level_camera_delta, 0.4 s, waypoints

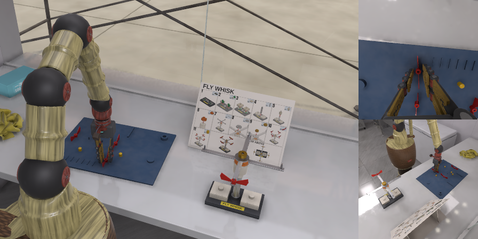R -267 1063 1290, 0 100 0, -99 0 13, 28. Base. Camera 1094, 2 55 83, 100 -4 0

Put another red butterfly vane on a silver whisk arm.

R500501499500500500481 B500500500
